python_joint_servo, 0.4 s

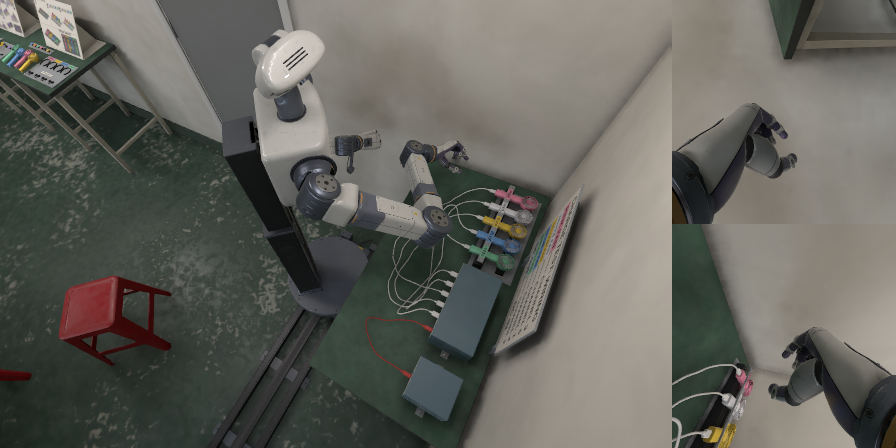R joints 60 17 -92 98 -9 -79 28, 602 -4 171, 67 -51 -53, 65 76 9, 30, tips 15 15 124, 15 78 125, 7 43 74, -10 41 66, -21 39 59. L joints -33 15 -18 132 -50 -64 3, 331 290 76, 17 75 -64, -97 23 0, 16, tips 16 -25 124, 15 -68 125, 7 -44 74, -10 -40 66, -22 -40 59. Torso joints 789. Base. Camera 92 -748 1214, 0 51 -86, 97 -20 -11
right.servo_j([1.045, 0.288, -1.612, 1.709, -0.164, -1.384, 0.483])
right.gripper.move(0.030)
right.move_thumb(0.015, 0.015, 0.124)
right.move_index(0.015, 0.078, 0.125)
right.move_middle(0.007, 0.043, 0.074)
right.move_ring(-0.010, 0.041, 0.066)
right.move_little(-0.021, 0.039, 0.059)
left.servo_j([-0.584, 0.260, -0.321, 2.296, -0.874, -1.125, 0.046])
left.gripper.move(0.016)
left.move_thumb(0.016, -0.025, 0.124)
left.move_index(0.015, -0.068, 0.125)
left.move_middle(0.007, -0.044, 0.074)
left.move_ring(-0.010, -0.040, 0.066)
left.move_little(-0.022, -0.040, 0.059)
torso.move(0.789)
base.move(0.000, 0.000, 0.000)

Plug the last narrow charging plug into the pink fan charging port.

finish()
